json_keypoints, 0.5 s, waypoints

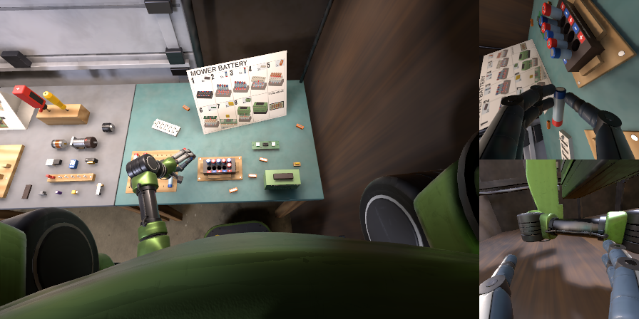R -1 -227 1275, -13 -2 99, -99 3 -13, 126, tips 0 -75 146, 12 74 147, -12 74 147. L 456 158 946, 53 -67 -52, -34 40 -85, 12, tips 0 16 145, 12 -14 146, -12 -13 146. Base. Head -7 68. Camera 86 -7 1794, 37 -4 -93, -12 -99 0
{"right": {"points": [14.6, -224.4, 1156.2, 71.3, -228.6, 1284.7, -73.5, -224.9, 1265.6], "thumb": [0.0, -74.9, 145.6], "index": [11.5, 73.7, 146.7], "middle": [-11.5, 73.7, 146.7]}, "left": {"points": [392.6, 238.6, 1008.3, 450.7, 164.6, 932.2, 461.5, 151.8, 959.7], "thumb": [0.0, 15.8, 144.7], "index": [11.5, -13.7, 146.2], "middle": [-11.5, -13.2, 146.3]}, "base": [0.0, 0.0, 0.000], "head": [-0.120, 1.191]}

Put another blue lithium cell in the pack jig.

{"right": {"points": [14.5, -224.4, 1156.2, 71.2, -228.6, 1284.7, -73.6, -224.9, 1265.6], "thumb": [0.0, -74.8, 145.6], "index": [11.5, 73.6, 146.8], "middle": [-11.5, 73.6, 146.8]}, "left": {"points": [330.5, 147.0, 1012.7, 406.7, 56.9, 988.4, 416.9, 63.5, 1004.3], "thumb": [0.0, 0.9, 138.7], "index": [11.5, -2.5, 142.0], "middle": [-11.5, -0.1, 140.9]}, "base": [0.0, 0.1, 0.000], "head": [-0.121, 1.189]}
